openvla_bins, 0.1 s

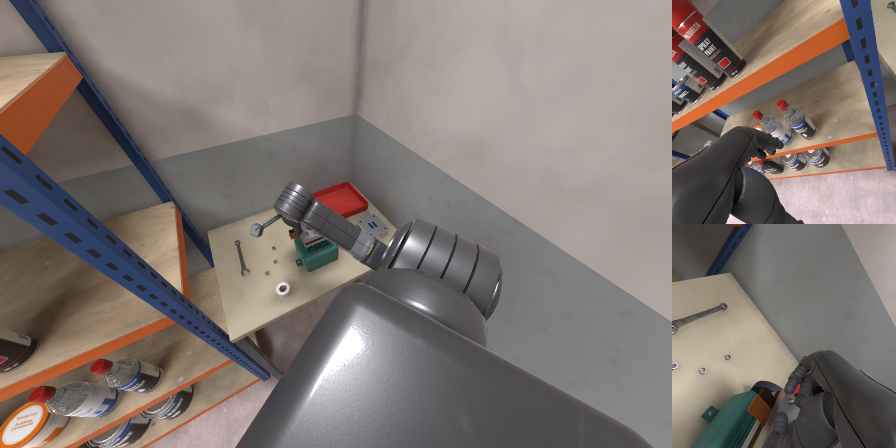R -131 8 702, 18 56 81, -60 -59 54, 12, tips 17 28 106, 18 66 108, 6 44 74, -10 40 66, -21 40 59. L -394 438 375, 0 67 74, 80 44 -40, 96, tips 15 12 123, 21 -106 124, 4 -106 125, -13 -107 122, -28 -104 102. Base. Head -58 47. Camera 715, 0 -68 -74

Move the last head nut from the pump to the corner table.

138 129 122 128 124 123 33 128 128 128 128 128 128 128 128 128 128 128 128 128 128 128 128 128 128 128 128 128 255 128 128 128 128 128 128 128 128 128 128 128 128 128 128 128 128 128 128 128 128
